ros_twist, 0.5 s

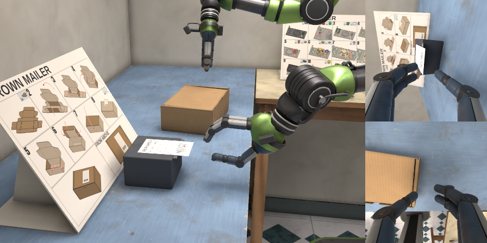R 613 -234 949, 4 -4 -100, -2 -100 4, 31, tips 0 -25 146, 12 24 147, -12 24 147. L 598 311 887, 93 -13 -34, -33 4 -94, 33, tips 0 25 146, 12 -24 146, -12 -25 147. Base. Camera 627 1125 1252, 5 -93 -35, -100 -5 -1

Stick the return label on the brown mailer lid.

right_twist: {linear: {x: 0.000, y: 0.000, z: 0.000}, angular: {x: 0.00, y: 0.00, z: 0.00}}
right_gripper: {position: 0.032}
right_thumb: {thumb_x: 0.000, thumb_y: 0.000, thumb_z: 0.000}
right_index: {index_x: 0.000, index_y: 0.000, index_z: 0.000}
right_middle: {middle_x: 0.000, middle_y: 0.000, middle_z: 0.000}
left_twist: {linear: {x: 0.067, y: -0.012, z: -0.015}, angular: {x: 0.00, y: 0.00, z: 0.01}}
left_gripper: {position: 0.033}
left_thumb: {thumb_x: 0.000, thumb_y: 0.000, thumb_z: 0.000}
left_index: {index_x: 0.000, index_y: 0.000, index_z: 0.000}
left_middle: {middle_x: 0.000, middle_y: 0.000, middle_z: 0.000}
cmd_vel: {linear: {x: 0.000, y: 0.000}, angular: {z: 0.000}}
